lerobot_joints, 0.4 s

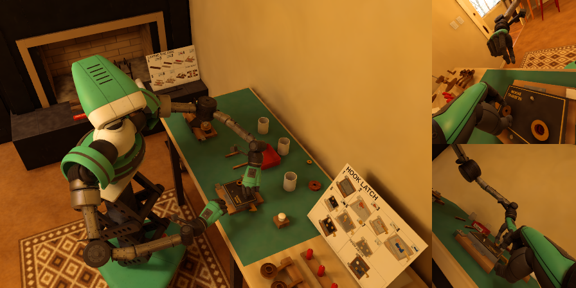R joints 45 47 -56 99 139 -27 -86, 510 -9 77, 25 68 -68, 23 65 73, 20, tips 15 22 124, 15 71 125, 6 43 74, -10 40 66, -21 40 59. L joints 83 37 -79 69 111 -68 -62, 583 124 59, -1 -1 -100, -8 100 0, 10, tips 16 -30 124, 15 -64 125, 7 -45 63, -10 -43 56, -22 -42 51. Torso joints 229. Base. Camera 899 -960 1389, -29 68 -68, 93 36 -3
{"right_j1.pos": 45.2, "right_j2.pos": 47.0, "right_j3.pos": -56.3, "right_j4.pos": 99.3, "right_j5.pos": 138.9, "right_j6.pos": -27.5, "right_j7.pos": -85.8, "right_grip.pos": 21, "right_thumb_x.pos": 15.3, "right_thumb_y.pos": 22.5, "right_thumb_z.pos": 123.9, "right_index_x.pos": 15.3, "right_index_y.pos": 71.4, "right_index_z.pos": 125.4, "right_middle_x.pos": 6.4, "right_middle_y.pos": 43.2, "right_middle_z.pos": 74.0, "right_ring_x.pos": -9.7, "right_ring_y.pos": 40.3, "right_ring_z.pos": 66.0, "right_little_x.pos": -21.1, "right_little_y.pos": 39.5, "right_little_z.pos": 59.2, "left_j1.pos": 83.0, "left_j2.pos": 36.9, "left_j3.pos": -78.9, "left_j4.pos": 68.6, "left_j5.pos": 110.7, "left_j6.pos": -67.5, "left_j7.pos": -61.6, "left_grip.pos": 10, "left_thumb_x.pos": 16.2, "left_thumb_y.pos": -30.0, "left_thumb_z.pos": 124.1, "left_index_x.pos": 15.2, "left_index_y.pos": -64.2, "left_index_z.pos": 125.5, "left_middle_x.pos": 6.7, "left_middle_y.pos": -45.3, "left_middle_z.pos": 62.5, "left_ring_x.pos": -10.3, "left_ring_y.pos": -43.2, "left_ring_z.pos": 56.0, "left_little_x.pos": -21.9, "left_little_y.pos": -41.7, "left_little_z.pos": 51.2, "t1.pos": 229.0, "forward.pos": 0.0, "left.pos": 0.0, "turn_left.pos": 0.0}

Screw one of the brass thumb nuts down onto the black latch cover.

{"right_j1.pos": 45.2, "right_j2.pos": 47.0, "right_j3.pos": -56.3, "right_j4.pos": 99.3, "right_j5.pos": 138.9, "right_j6.pos": -27.4, "right_j7.pos": -85.8, "right_grip.pos": 21, "right_thumb_x.pos": 15.5, "right_thumb_y.pos": 23.1, "right_thumb_z.pos": 124.3, "right_index_x.pos": 15.3, "right_index_y.pos": 71.6, "right_index_z.pos": 125.3, "right_middle_x.pos": 6.4, "right_middle_y.pos": 43.5, "right_middle_z.pos": 73.4, "right_ring_x.pos": -9.7, "right_ring_y.pos": 40.3, "right_ring_z.pos": 66.0, "right_little_x.pos": -21.7, "right_little_y.pos": 39.5, "right_little_z.pos": 58.6, "left_j1.pos": 84.1, "left_j2.pos": 37.2, "left_j3.pos": -79.6, "left_j4.pos": 69.3, "left_j5.pos": 109.1, "left_j6.pos": -68.2, "left_j7.pos": -60.4, "left_grip.pos": 0, "left_thumb_x.pos": 16.0, "left_thumb_y.pos": -31.9, "left_thumb_z.pos": 124.1, "left_index_x.pos": 15.2, "left_index_y.pos": -62.2, "left_index_z.pos": 125.5, "left_middle_x.pos": 6.7, "left_middle_y.pos": -45.3, "left_middle_z.pos": 62.5, "left_ring_x.pos": -10.4, "left_ring_y.pos": -43.5, "left_ring_z.pos": 55.8, "left_little_x.pos": -21.1, "left_little_y.pos": -40.8, "left_little_z.pos": 52.0, "t1.pos": 229.2, "forward.pos": 0.0, "left.pos": 0.0, "turn_left.pos": 0.0}
